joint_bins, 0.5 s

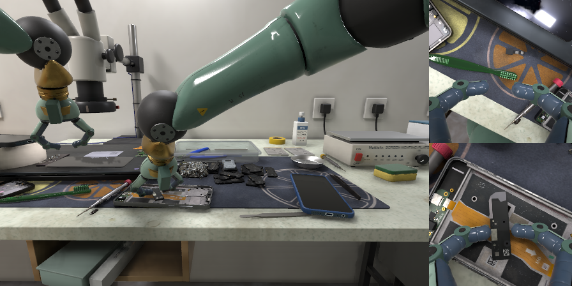R joints 103 1 -119 83 -118 47 -16, 484 107 757, 48 24 -85, 44 -90 0, 15, tips 0 -12 84, 0 13 85. L joints 119 53 -120 96 -99 67 -18, 496 266 836, 30 15 -94, 45 -89 0, 16, tips 0 14 84, 0 -14 85. Torso joints 247. Camera 133 2 928, 98 0 -22, 0 -100 0

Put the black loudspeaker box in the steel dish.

128 128 128 127 128 128 127 0 128 128 127 128 124 126 128 128 128 128 128 128 128 51 128 128 128 128 128 128 128
